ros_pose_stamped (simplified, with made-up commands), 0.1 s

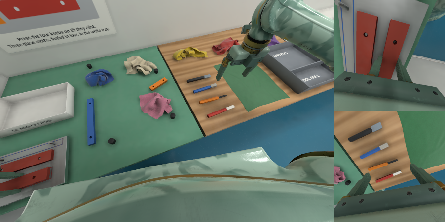R 457 -340 942, 0 0 -100, 0 -100 0, 110. L 206 496 837, 0 -1 -100, -98 -18 0, 38. Base. Head -10 62. Camera 159 -11 1282, 46 -8 -88, -17 -99 0
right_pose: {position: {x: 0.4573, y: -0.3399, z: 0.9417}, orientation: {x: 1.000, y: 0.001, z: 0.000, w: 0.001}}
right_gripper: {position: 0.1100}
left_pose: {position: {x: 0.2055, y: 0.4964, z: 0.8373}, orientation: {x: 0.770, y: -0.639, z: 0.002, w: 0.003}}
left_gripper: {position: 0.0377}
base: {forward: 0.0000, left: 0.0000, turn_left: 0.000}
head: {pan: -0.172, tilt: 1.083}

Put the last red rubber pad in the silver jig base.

right_pose: {position: {x: 0.4571, y: -0.3399, z: 0.9417}, orientation: {x: 1.000, y: 0.000, z: 0.000, w: 0.001}}
left_pose: {position: {x: 0.2049, y: 0.4966, z: 0.8349}, orientation: {x: 0.769, y: -0.639, z: 0.001, w: 0.003}}
left_gripper: {position: 0.0303}
base: {forward: 0.0001, left: -0.0002, turn_left: 0.000}
